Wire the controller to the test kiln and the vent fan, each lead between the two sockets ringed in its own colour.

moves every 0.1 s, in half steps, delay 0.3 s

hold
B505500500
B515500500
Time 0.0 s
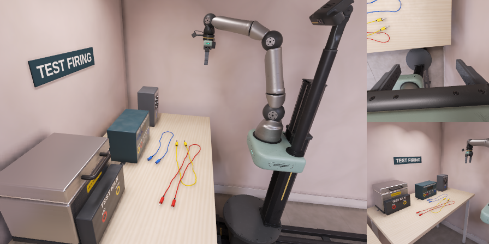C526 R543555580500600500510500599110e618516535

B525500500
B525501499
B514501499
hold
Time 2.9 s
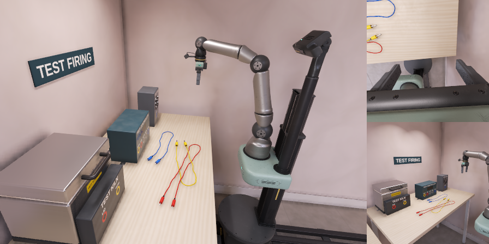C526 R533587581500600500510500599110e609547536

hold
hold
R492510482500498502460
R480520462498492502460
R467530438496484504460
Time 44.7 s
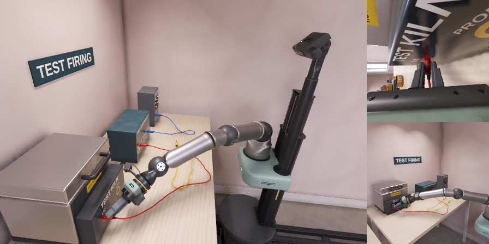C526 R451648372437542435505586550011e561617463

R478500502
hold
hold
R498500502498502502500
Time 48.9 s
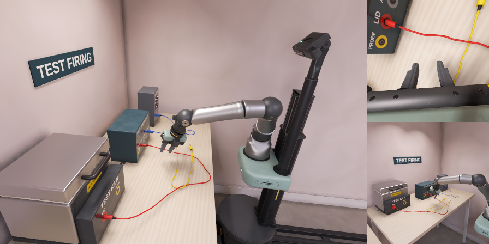C526 R492646475467591526591524533035e600578458

R531510598516524482500
R529516584512520486500e474518496
R521522558508512492500
R512520536
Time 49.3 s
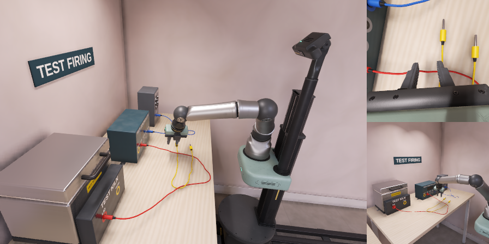C526 R500647497488590541599506516035e595580459

R504512514
R500504502
hold
hold
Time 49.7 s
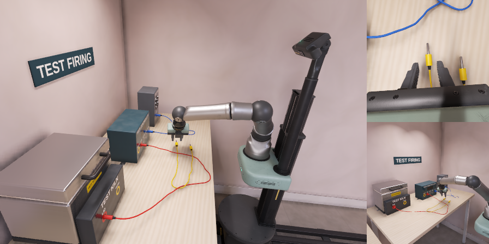C526 R504652508496589546600500508035e593582458

R500512504
R498528508498500498500
R498536510
R498536512
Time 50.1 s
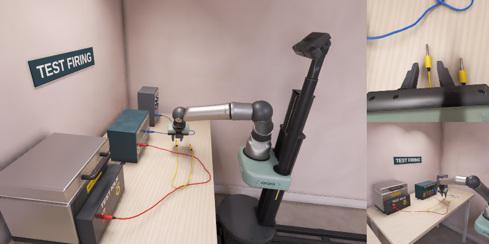C526 R504652508495589546600501509035e592582458

R500530508
R500520506
R500510502
hold
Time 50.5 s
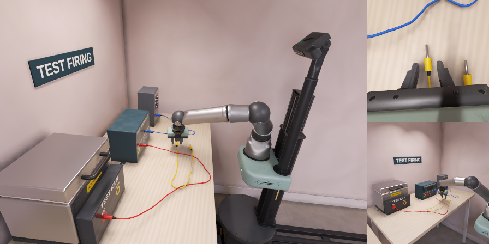C526 R504660510496589545600500508035e589584458

hold
R500500500500500500465
hold
hold
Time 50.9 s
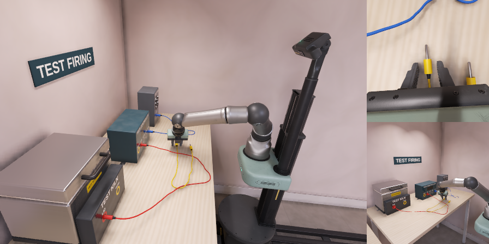C526 R504662511496589545600500508035e589585458

hold
hold
hold
R500480500500496500500
R500458500500492500500
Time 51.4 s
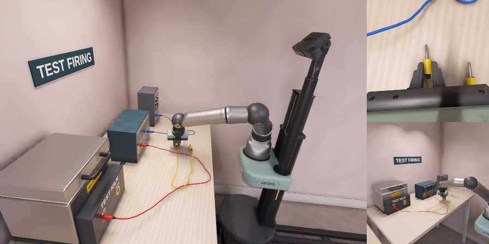C526 R504662511496589545600500508014e589585458

R500446498500482500500
R498446494500470500500
R496448486500464498500
R490450476500464498500
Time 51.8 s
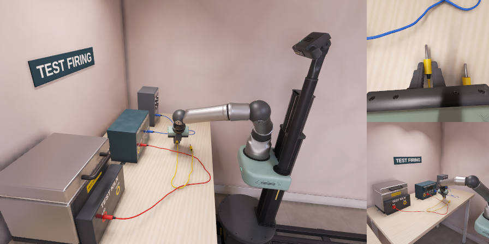C526 R504654510493589545599500516014e592580460

R486460464500464500500
R484470456500464500500
R481478450500464500500e518484510
R479486448498464500500e514488510
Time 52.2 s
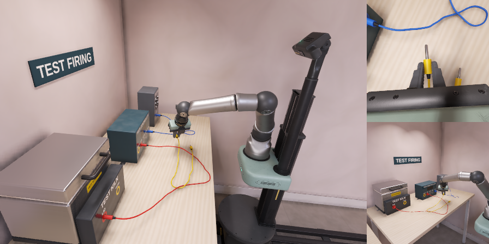C526 R502644505482589541591499542014e599572465

R479492446498464500500
R479498446498464500500
R479500446500462500500
R479500448500464500500
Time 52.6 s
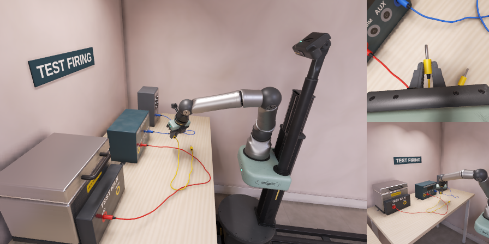C526 R497640494471589534576499566014e602569468

R479502446498464500500
R477504446498464500500
R477506448500464500500
R475510450500464500500
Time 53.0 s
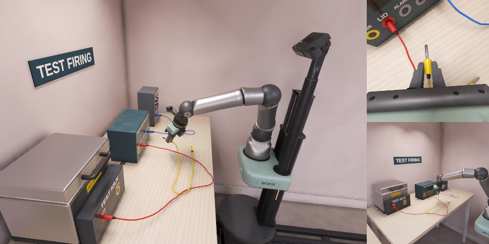C526 R492640483463590525554499584014e602566471

R474520460498462500500
R470528472498464500500
R462530486498466500500
R456526498500472500500
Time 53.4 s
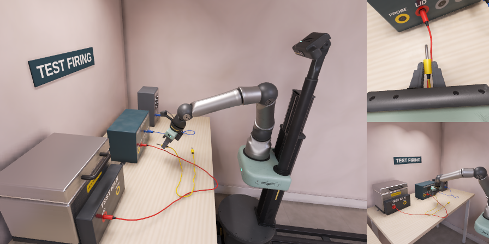C526 R487643472458590513529499596014e598566474

R456516504500484500500
R464506502
R480502502
R494500500
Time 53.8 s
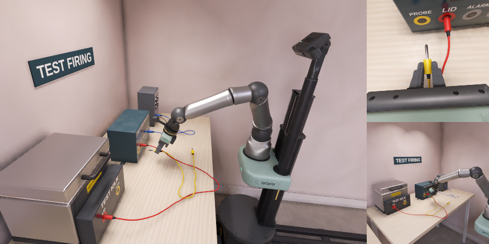C526 R478649471456590505509499600014e589568478

hold
hold
R498500502
R488500500500500502500
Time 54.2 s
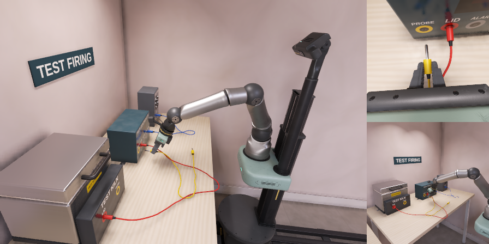C526 R475649471456590504509500600014e587569478

R476500500
R470502500500498502500
R470502502
R476500500
R482498500
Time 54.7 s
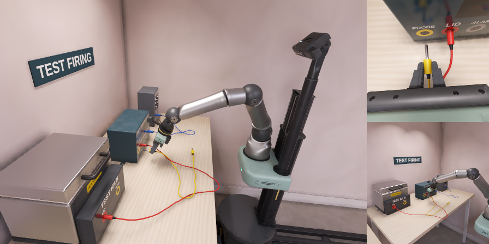C526 R472649471455589504509500600014e583571478

R488500500
R488500502
R486500502
R484500502
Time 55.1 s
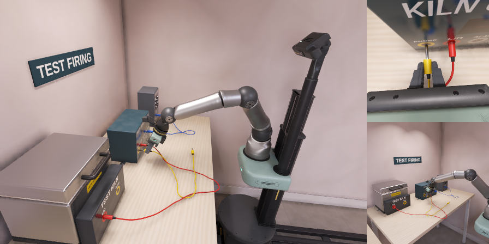C526 R467649471455589504508500600014e580573478

R484500502
R484500502
R486500502
R484500502
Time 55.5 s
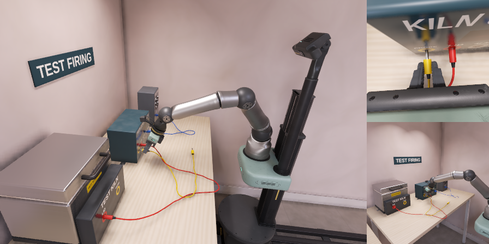C526 R464649472455589504508500600014e577575478

R482500502
R480500502
R482500502
R482500502
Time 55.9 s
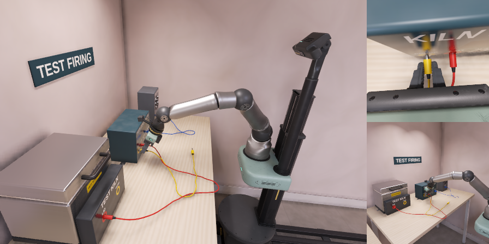C526 R462649472456590504508500600014e575577479

R484500502
R480500502
R478500502
R476500502
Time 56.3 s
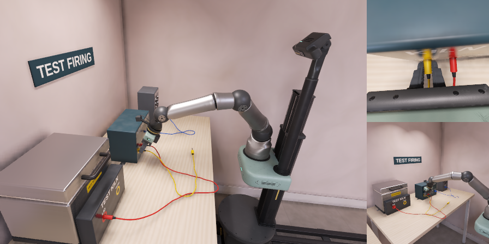C526 R460649472456590504508500600014e573578479

hold
R476500502
hold
hold
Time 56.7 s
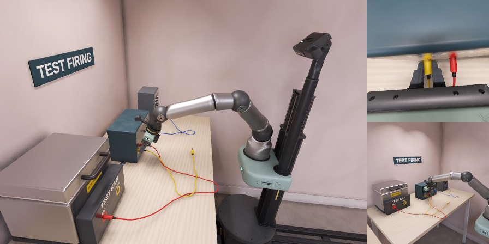C526 R460649472458591504509499600014e572579479

R488500502
R500500500
R502500500
hold
hold
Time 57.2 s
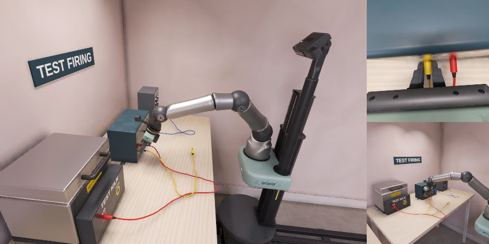C526 R460649472456590504508500600014e574578479

R500500502500500500521
hold
hold
hold
